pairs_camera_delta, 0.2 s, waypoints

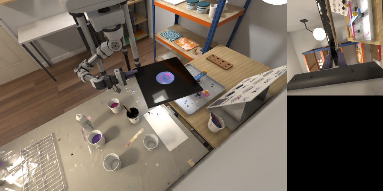R -48 -141 807, 94 -32 12, 10 61 79, 16. Base. Camera 774, -9 -60 -79

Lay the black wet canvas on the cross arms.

position x=+3 y=-1 z=+0 rotation rx=-0.4 ry=+0.6 rz=-0.8 grip=-15 | base forward=+16 left=+22 turn_left=+4.7
